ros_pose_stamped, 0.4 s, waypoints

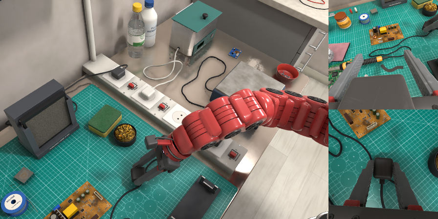R 639 -242 49, 57 2 -82, 3 -100 0, 35. L 681 14 168, 48 -66 -58, -83 -56 -4, 80. Camera 685 89 750, -16 -61 -78, -99 12 11
right_pose: {position: {x: 0.6388, y: -0.2418, z: 0.0493}, orientation: {x: -0.954, y: -0.015, z: -0.300, w: 0.004}}
right_gripper: {position: 0.0350}
left_pose: {position: {x: 0.6808, y: 0.0138, z: 0.1676}, orientation: {x: 0.781, y: -0.423, z: 0.415, w: 0.198}}
left_gripper: {position: 0.0800}

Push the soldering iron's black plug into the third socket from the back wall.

right_pose: {position: {x: 0.6179, y: -0.2850, z: 0.1029}, orientation: {x: -0.951, y: -0.074, z: -0.300, w: 0.022}}
right_gripper: {position: 0.0251}
left_pose: {position: {x: 0.6806, y: 0.0141, z: 0.1678}, orientation: {x: 0.780, y: -0.423, z: 0.416, w: 0.198}}
